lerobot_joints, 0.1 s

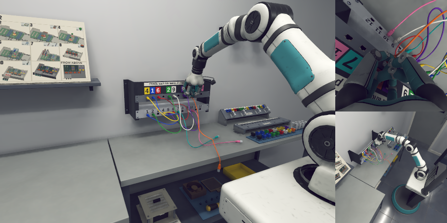R joints 8 39 66 0 55 -90, 795 -100 1116, 34 -4 -94, 14 99 0, 7, tips 0 -2 139, -14 5 115, 6 11 139, -6 18 142, 20 7 90. Torso joints 703. Base. Camera -76 448 1308, 88 -40 -27, -41 -91 2
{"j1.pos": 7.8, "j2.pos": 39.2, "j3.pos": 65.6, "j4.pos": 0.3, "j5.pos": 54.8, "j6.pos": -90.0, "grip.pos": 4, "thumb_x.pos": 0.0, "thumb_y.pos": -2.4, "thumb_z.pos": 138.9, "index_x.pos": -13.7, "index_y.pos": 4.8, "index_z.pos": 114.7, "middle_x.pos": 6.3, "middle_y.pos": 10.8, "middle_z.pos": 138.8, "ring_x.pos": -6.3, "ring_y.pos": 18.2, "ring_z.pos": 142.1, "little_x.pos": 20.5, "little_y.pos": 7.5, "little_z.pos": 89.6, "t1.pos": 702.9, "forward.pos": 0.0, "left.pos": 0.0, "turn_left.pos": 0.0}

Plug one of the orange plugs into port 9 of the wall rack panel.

{"j1.pos": 7.6, "j2.pos": 39.0, "j3.pos": 66.0, "j4.pos": 0.2, "j5.pos": 53.6, "j6.pos": -89.1, "grip.pos": 0, "thumb_x.pos": 0.0, "thumb_y.pos": 15.2, "thumb_z.pos": 122.4, "index_x.pos": -17.9, "index_y.pos": 6.0, "index_z.pos": 107.6, "middle_x.pos": 1.7, "middle_y.pos": 0.1, "middle_z.pos": 131.0, "ring_x.pos": -7.5, "ring_y.pos": 4.2, "ring_z.pos": 137.0, "little_x.pos": 19.6, "little_y.pos": 6.9, "little_z.pos": 93.3, "t1.pos": 702.9, "forward.pos": 0.0, "left.pos": 0.1, "turn_left.pos": 0.0}
